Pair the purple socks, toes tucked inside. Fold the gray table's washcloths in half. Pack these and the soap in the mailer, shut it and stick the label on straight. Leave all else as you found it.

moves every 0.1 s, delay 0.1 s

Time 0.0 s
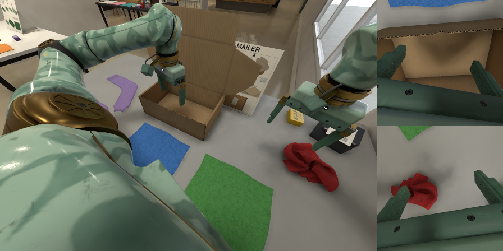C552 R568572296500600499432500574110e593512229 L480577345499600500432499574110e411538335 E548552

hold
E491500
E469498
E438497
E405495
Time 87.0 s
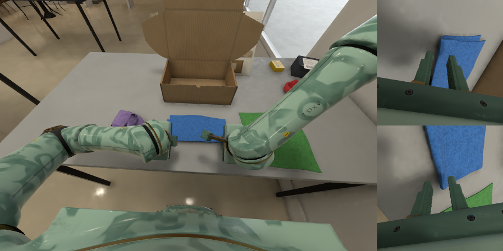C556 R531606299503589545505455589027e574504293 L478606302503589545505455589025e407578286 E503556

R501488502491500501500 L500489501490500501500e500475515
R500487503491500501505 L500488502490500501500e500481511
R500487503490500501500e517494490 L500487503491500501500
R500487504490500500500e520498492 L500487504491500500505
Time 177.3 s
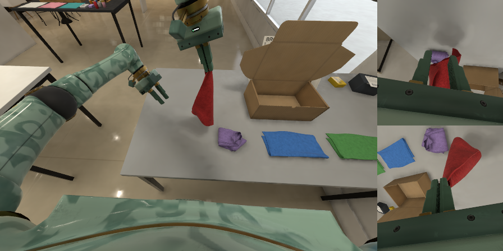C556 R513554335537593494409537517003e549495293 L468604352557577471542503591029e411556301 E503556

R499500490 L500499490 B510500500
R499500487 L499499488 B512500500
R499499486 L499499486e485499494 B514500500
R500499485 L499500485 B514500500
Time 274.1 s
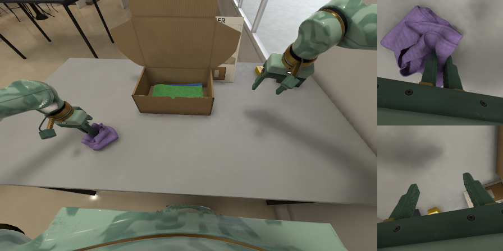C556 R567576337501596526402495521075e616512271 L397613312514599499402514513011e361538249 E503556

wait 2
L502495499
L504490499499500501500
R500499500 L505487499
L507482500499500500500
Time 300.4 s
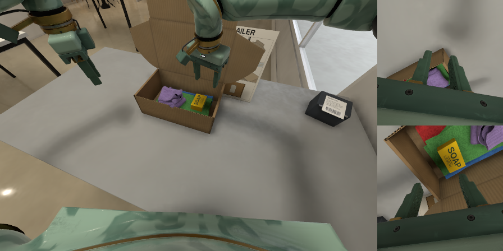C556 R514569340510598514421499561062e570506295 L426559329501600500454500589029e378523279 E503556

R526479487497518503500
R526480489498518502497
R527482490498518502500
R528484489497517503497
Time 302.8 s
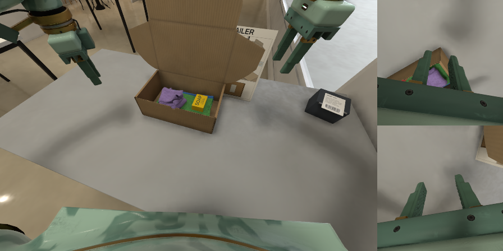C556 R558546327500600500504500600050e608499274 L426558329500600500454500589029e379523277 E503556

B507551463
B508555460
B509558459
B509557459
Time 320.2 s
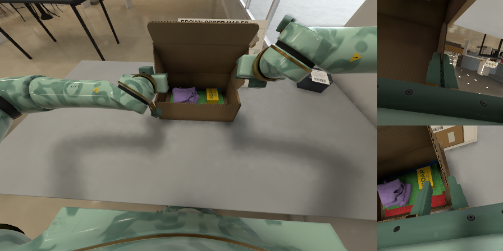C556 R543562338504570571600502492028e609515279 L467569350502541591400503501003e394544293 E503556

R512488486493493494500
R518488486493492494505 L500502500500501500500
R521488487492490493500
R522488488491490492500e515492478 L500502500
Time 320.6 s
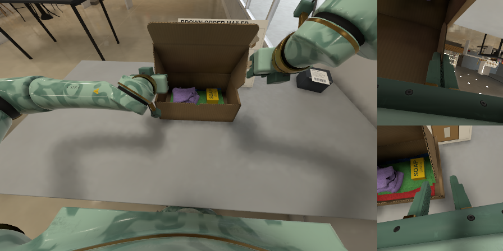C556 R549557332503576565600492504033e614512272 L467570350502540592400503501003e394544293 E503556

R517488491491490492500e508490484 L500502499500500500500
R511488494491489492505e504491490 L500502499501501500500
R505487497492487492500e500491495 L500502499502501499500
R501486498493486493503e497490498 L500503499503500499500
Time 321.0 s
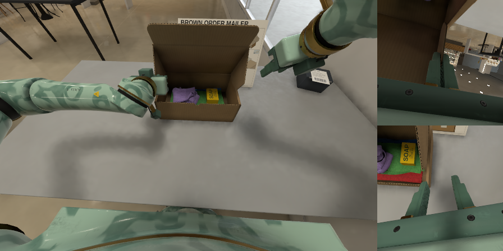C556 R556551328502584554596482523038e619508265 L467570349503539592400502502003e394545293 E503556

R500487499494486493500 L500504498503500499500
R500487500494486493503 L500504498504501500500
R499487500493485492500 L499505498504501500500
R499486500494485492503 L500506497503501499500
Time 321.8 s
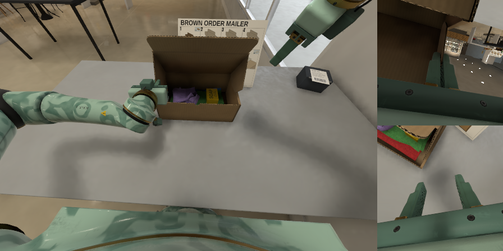C556 R556540328501593537569473567050e614499265 L466574348503526596400502503003e393550291 E503556

R493491503495484494500 L499508497503501500500
R486492505495484495503 L499508498503500499500
R478493508495484495500 L499509498504500499500
R472493511495484496500 L499510498504501500500
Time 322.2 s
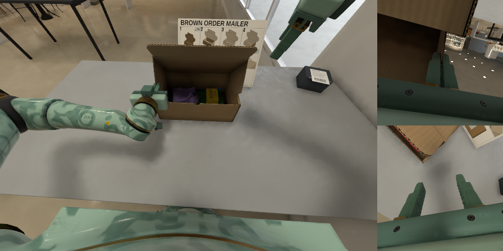C556 R552536330501596529548474584053e608495268 L466578347504520598400502504003e393553290 E503556

R468494513495484496500 L499509498503501500500
R467496513496485496503 L499508498503500499500
R469498512496487497500 L500506499503500499500
R471499511497489497500 L500503499
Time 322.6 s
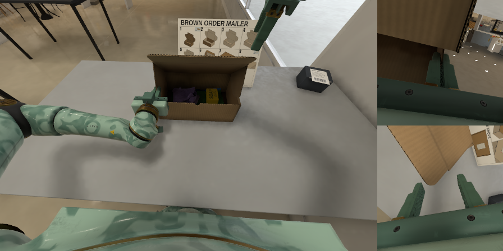C556 R538534336501598522525479594056e594490277 L466581346505512599400501504003e393557289 E503556

R473502510498492498500 L500502499501501500500
R474505509499494499500
R475507509499495500500 L500501500
R476508509499496500500
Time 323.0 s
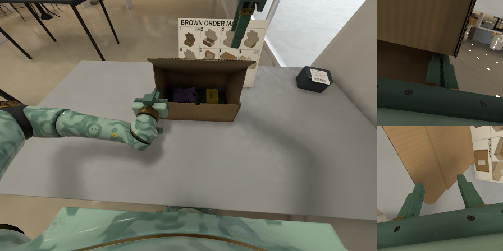C556 R526536340502598518513482597056e581490283 L466582346505510599400501505003e393558289 E503556

R477509509500496500500 L500501500500500499500
R478509509500496499500
R480509508500497499500
R483509507500497500500
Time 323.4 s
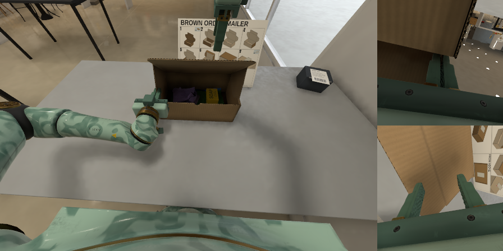C556 R516540344502599517507483598056e571492288 L466582346505510599400501505003e393558289 E503556

R490505504
hold
R500499500500500500500
hold
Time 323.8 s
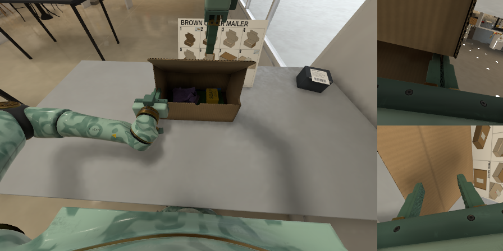C556 R512542346501599517505483598056e566494290 L466582346505510599400501505003e393558289 E503556

hold
R500504497500501500506
R500508495501501501500
R500508493
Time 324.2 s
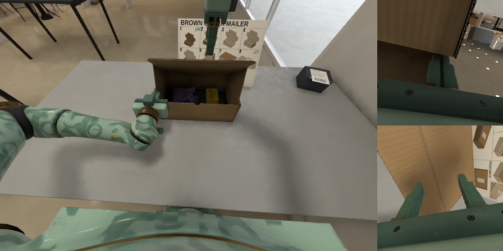C556 R512543345501599517506483598062e567494290 L466582346505510599400501505003e393558289 E503556

R500507492502500500500
R499507492504500499500
R500507493505500499500
R500508493505500500500
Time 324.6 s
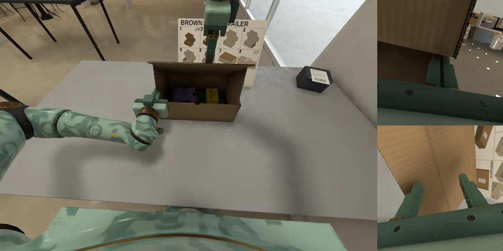C556 R512546342501598522506478597062e571495290 L466582346505510599400501505003e393558289 E503556

R500510493505500500500 L500499500
R500511494506500499500
R500512495507500499500
R500513497508500499500
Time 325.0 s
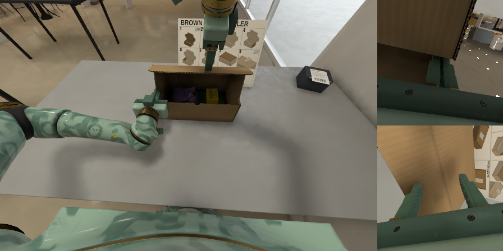C556 R512550340502595531506469595062e574495289 L466583346505510599400501505003e393558289 E503556

R500513498508500500500
R500513500509500500500
R500513502510499499500
R500512503510500499500
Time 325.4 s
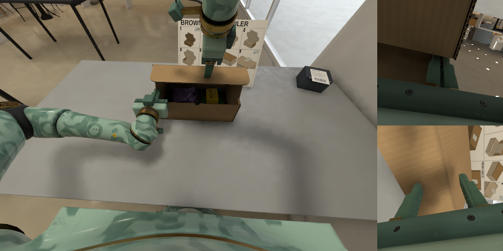C556 R511554339502590543506457590062e577496289 L466582346505510599400501505003e393558289 E503556

R501511504510500499500
R501511505511500499500
R501510506511500499500
R501509507510500499500
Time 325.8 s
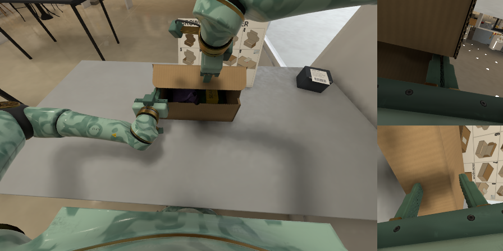C556 R512559340503583556505444582062e578497289 L466582346505510599400501505003e393558289 E503556

R501508507509500499500
R501507508508500499500
R501506509508500499500
R501505509508500499500
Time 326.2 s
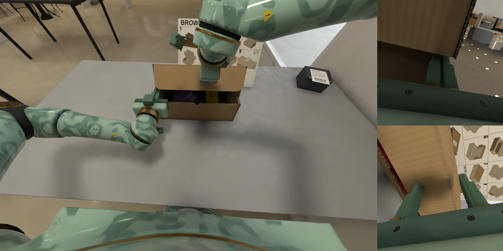C556 R512561343504575566505434575062e577498290 L465582346504510599400501504003e393558289 E503556

R501505508507500499500
R501504509506500499500
R501504509506501499500
R502503509506501500500
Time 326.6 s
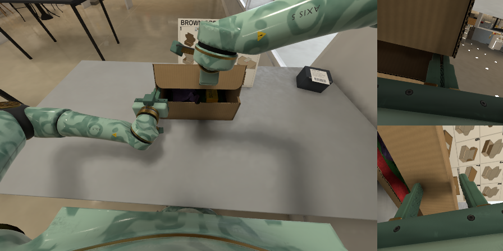C556 R512563346504568573504427568063e576499291 L466582346504510599400501504003e394558289 E503556

R502501509505500500500 L500500498501502499507
R501500509505500499500
R501500508504501499500
R501500506 L500501498500501500507
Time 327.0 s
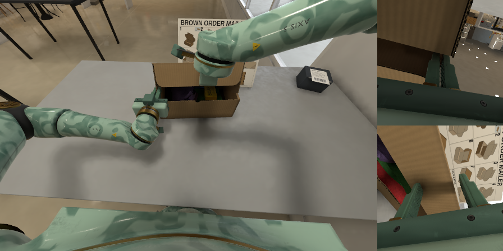C556 R512563349504563577504422563062e575500292 L465582346504510599400501504004e393558289 E503556

R501499504502500500500
hold
R501500502
Re496496499
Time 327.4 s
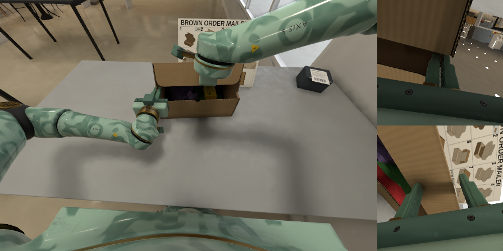C556 R512563350504562578504422562062e575501292 L465582346504510599400501504004e394558289 E503556

hold
hold
R501500502501500499497
R500500502501499499500
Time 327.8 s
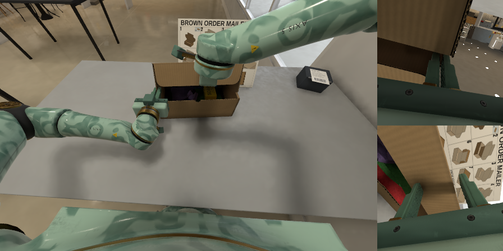C556 R512563350504562578504422562063e574499291 L465582346504509599400501504005e394558289 E503556

R500500502501497500497
R500500502501496500500
R500500502501495499497
R499500501501496499500
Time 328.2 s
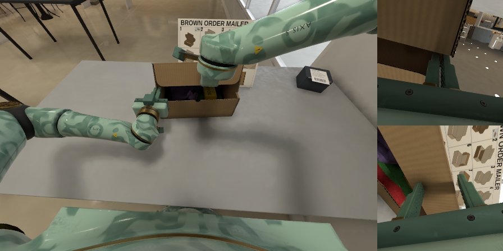C556 R512564350500562579500421562054e576500291 L465582346504509599400501504005e394558289 E503556

R499500501501497500500 L500501498500501500519
hold
hold
hold
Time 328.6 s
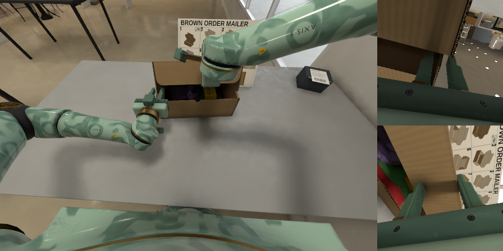C556 R511564350497561579498421561055e578500291 L466582346505510599400501504024e394558289 E503556

R501500501500500500497
hold
hold
hold
L500500499
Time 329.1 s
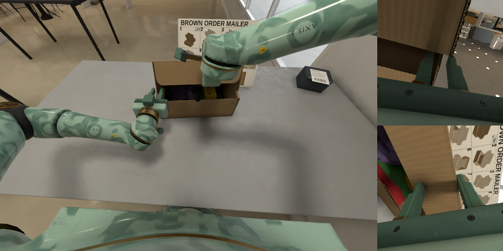C556 R512563350497562579497421562055e578500291 L466582346505509599400501505024e393558289 E503556

L500500495e499498501
R500500501 L500499490
L499498486
L499498483
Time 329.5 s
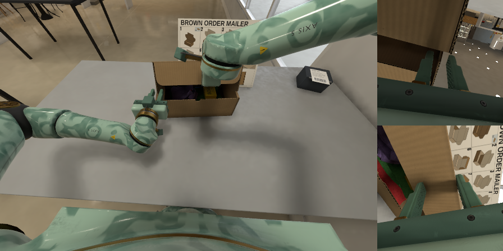C556 R512563350497562579497421562052e578500291 L465582343505510599400501505024e393558289 E503556

L499498482
L496497484500500500500
R500501500 L481497492499501500500e481488490
R500502500 L466498500498501501497e468474483
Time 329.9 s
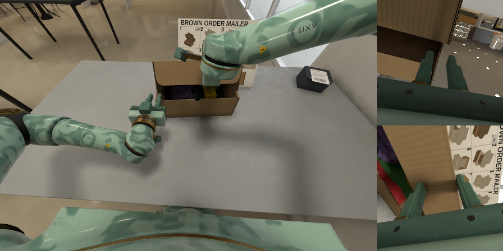C556 R512563350497562579497421562052e578500291 L465581336505510599400501505024e391561286 E503556

R500503500 L463497503495501501500e466471478
R500504499 L468496505492501501496e470471478
R501505499 L473495512488500501500e476469482
R501505499501500500497 L477493519485500502500
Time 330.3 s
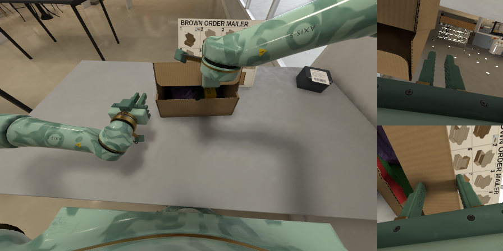C556 R512564349497562579498421561052e578501291 L450580337507517598400500507017e378549277 E503556

R501506499 L480491522483500502500
R500507498 L483489522483500501497
R500507498 L487489517484500501500
R500508498500500500497 L490490512484500501497
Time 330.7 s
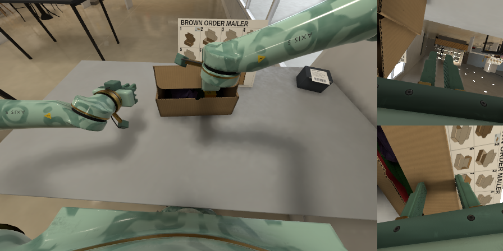C556 R512566348497561579498421561049e578502292 L441576346506540591400500507014e371536272 E503556

R501508498 L493491509484500501500
R501508498 L494492505484500502497
R501507499 L495493503484500502500e504480504
R500507499 L496493503485500501500
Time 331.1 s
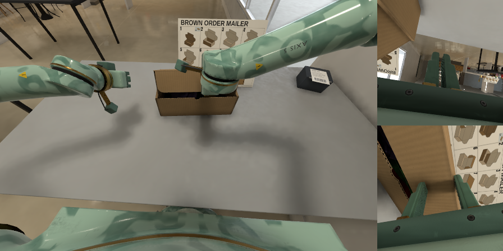C556 R512569347497561579497421561047e577503292 L437572350506561579400500507006e372529272 E503556

R500507499 L497493502486500501500
R500506499500500500497 L497494501486500501497
R500505500 L498494500487500501500
R500505500 L499494499489500501500
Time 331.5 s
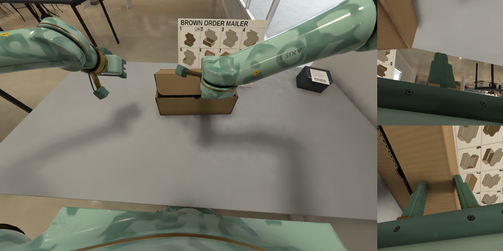C556 R512572347497561579497421561044e577504293 L435569351505577564400501507000e374522274 E503556

L498494499490500501500
R501502500 L499494499491500501500
hold
hold
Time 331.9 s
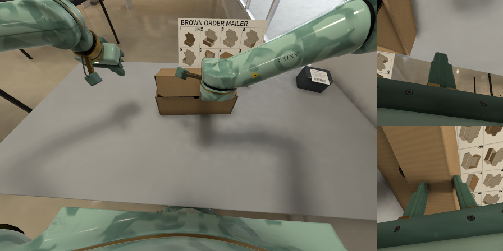C556 R512573346497561579497421561044e577505293 L435567350504586551400501507000e377518277 E503556

hold
R500499501502502500497 L500500499499500500500
R500499502503503500500
R499498502504502500497
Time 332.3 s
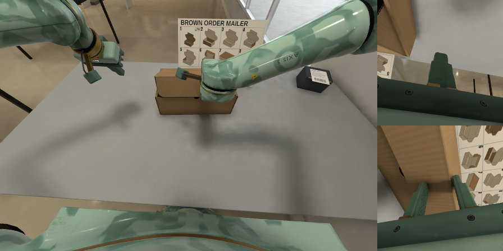C556 R512573346498560580498420560041e576505293 L435567350504587549400500507000e377518277 E503556

R500498502504501500500
R500499502504500500500
R500500502503500500500e495497500
R500500501e496495499
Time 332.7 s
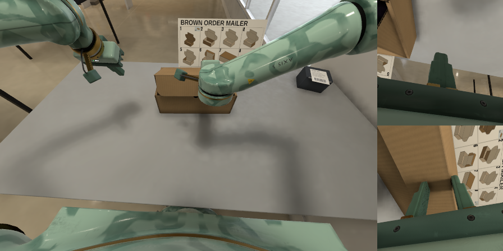C556 R512573347499556583499417556038e574505294 L435567350504587549400500507000e377518277 E503556

hold
R501500501500500500497
hold
hold
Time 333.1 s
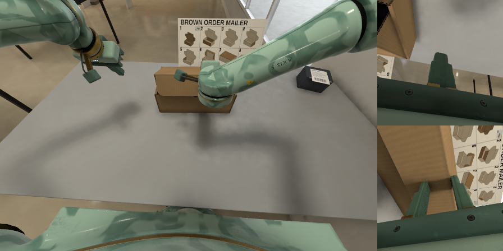C556 R512572347499555584499416555036e573503293 L435566350504587549400500507000e377518277 E503556

R500500500
hold
hold
hold
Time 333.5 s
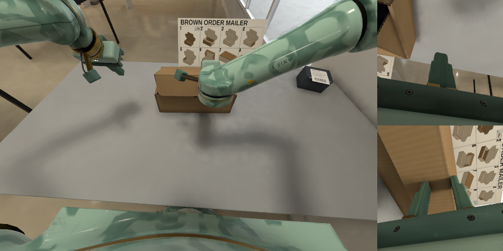C556 R512572347499555584499416555036e573503293 L435566350504587549400500507000e377518277 E503556

hold
R499501501
R497501500501499500500 L497499498500499500500 B500500498
R494500500 L494500497 B501500495
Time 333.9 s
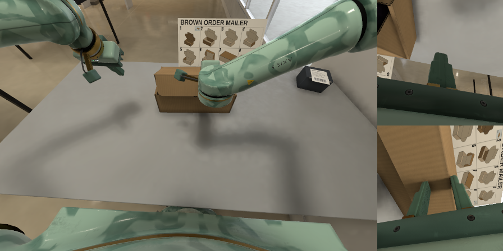C556 R512572347499555584499416555036e573503294 L435566350504587549400500507000e377518277 E503556

R492500499500498500500 L492500495500498500500 B502500492
R490500500 L490500494500498500500 B502500490
R488500500500497500500 L488499492500498500500 B502499488
R485500499500497500500 L485499491500497500500 B502499486
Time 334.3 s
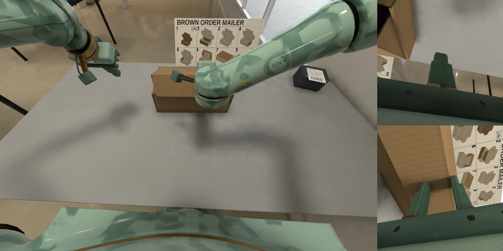C556 R508572347498555584498416554036e571504294 L431567348503587549400501505000e375518274 E503556

R484500498500497500500 L484499490500496500500 B503500484
R482501497500496500500 L482500488500496500500 B504499482
R481501498500496500500 L480500487500496501500 B504499481
R480500497500496500500 L480500486500496501500 B504499479
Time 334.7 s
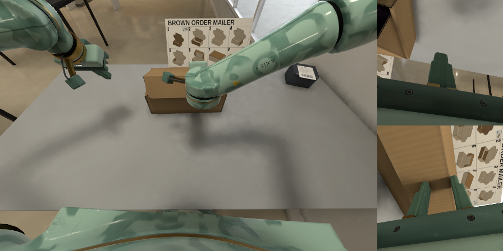C556 R501573346493555583495416554035e567504295 L424566343500587550400501499000e371520268 E503556

R478499496500496500500 L479500485500496500500 B504499478
R478500496500495500500 L479500484500496500500 B504500478
R477500495501495500500 L478499483500496500500 B504500477
R477500495501496500500 L478500483499495500500 B504499477
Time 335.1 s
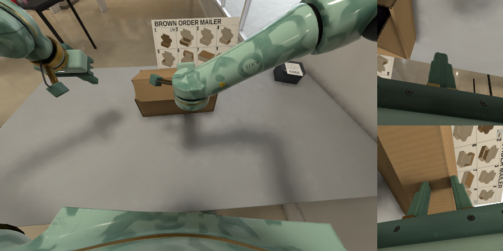C556 R491573344488555583492416554035e561506296 L415566337497587550400500493000e365523259 E503556

R477500495500496500500 L479500483499495500500 B504499477
R479500494500495500500 L480499483500496500500 B504499478
R480500494500495500500 L481500483500496500500 B504499479
R480500494500496500500 L482500483500496501500 B504499479
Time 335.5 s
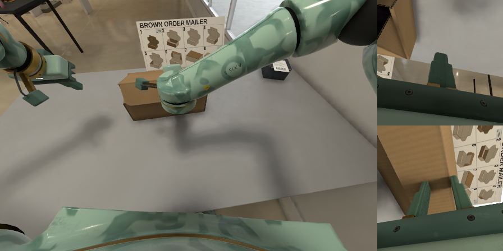C556 R481573342482554582488416553035e554507296 L405566329494587550401501487000e361528248 E503556

R482500494500496500500 L483500484500496501500 B504499480
R484500495500497500500 L485500485499496500500 B503500482
R485500495500497500500 L487499487499497500500 B503500484
R486500495500497500500 L488499488500497500500 B503499486
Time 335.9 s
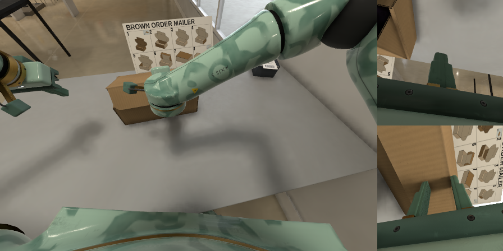C556 R473573339478555581485416553035e549508296 L398566322491587549402500481000e359532239 E503556

R489500496500497500500 L491500490500497500500 B502499488
R492500497 L492500492 B502500490
R494500498500499500500 L494500494500499500500 B502500493
R496500499 L496500496 B501500496
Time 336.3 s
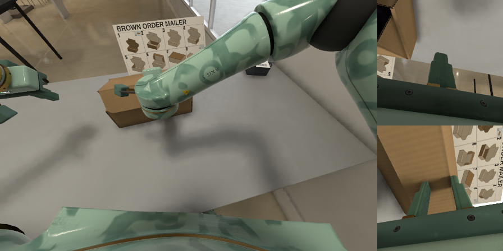C556 R468572337475555580483416552035e546508296 L393566317489587549403500477000e358534233 E503556

R498500500 B500500498
L499500499
R500500500 L500500499
hold
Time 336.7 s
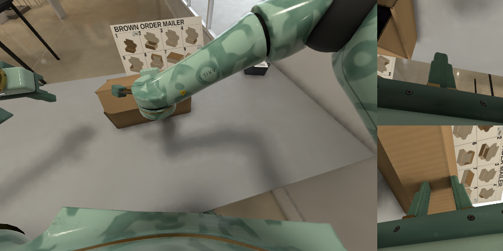C556 R467572337474555579482416552035e545509296 L392566316489587549403501477000e359535232 E503556

hold
L505496508499500500507
L511493517498500500509
R500500500 L514492523497499499500
